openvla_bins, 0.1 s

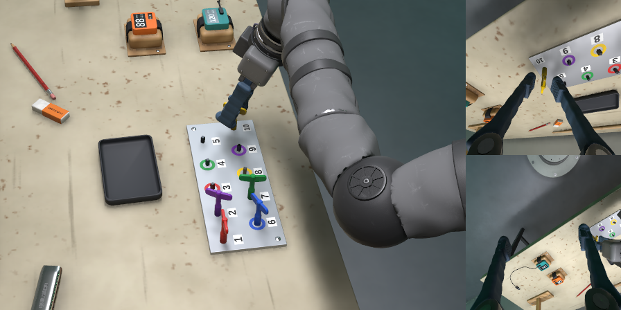R 200 -297 1199, -4 70 72, -30 67 -68, 124. L 1 -74 1229, -35 54 76, -42 64 -64, 30. Camera 1678, 5 -70 -72

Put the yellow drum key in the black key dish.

128 128 128 128 128 128 255 128 128 128 128 128 128 0
